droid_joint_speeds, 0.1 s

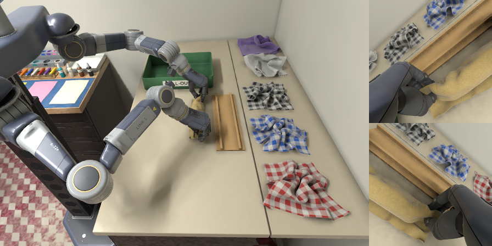R joints 25 73 -78 85 45 -74 53, 590 -54 21, -1 7 -100, 100 10 0, 0, tips 17 47 121, 23 58 127, 4 53 124, -12 48 122, -27 50 110. L joints 41 75 -82 89 54 -67 44, 590 147 21, -1 -7 -100, -99 11 0, 0, tips 17 -49 121, 24 -60 127, 3 -48 123, -12 -47 122, -28 -50 109. Torso joints 566. Base. Camera 602 -637 641, -7 71 -70, 100 4 -7

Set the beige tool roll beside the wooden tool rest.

[0.00, 0.00, 0.00, 0.00, 0.00, 0.00, 0.00, 1.00, -0.002, -0.032, 0.033, 0.004, 0.026, 0.014, -0.008, 0.026, 0.005, 0.000, 0.016, 0.000, -0.011, 0.016, 0.000, 0.00, 0.00, 0.00, 0.00, 0.00, 0.00, 0.00, 1.00, -0.009, 0.045, 0.031, 0.003, -0.030, 0.013, -0.001, -0.019, 0.008, 0.000, -0.021, 0.000, -0.002, -0.012, 0.000, 0.000, 0.000, 0.000, 0.00]
